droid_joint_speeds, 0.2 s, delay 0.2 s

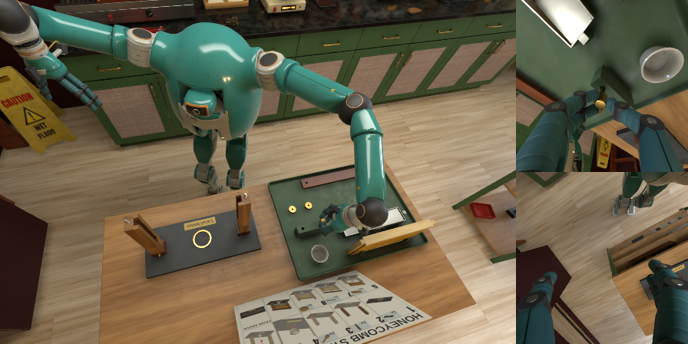R joints 110 91 -60 111 122 -113 -36, 343 -305 1208, 0 0 -100, 0 100 0, 126, tips 0 -75 146, 12 74 147, -12 74 147. L joints 92 82 -99 60 -54 90 -28, 450 505 959, -21 -25 -94, 93 -35 -11, 8, tips 0 13 145, 12 -12 148, -12 -11 146. Torso joints 475. Base. Camera 794 301 1742, -53 -5 -85, -19 98 6

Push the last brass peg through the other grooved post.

[0.00, 0.00, 0.00, 0.00, 0.00, 0.00, 0.00, 0.00, 0.000, 0.000, 0.000, 0.000, 0.000, 0.000, 0.000, 0.000, 0.000, 0.28, 0.37, 0.07, 0.91, -0.34, -0.31, 0.41, 1.00, 0.000, 0.000, 0.000, 0.000, 0.000, 0.000, 0.000, 0.000, 0.000, 0.000, 0.000, 0.000, 0.00]
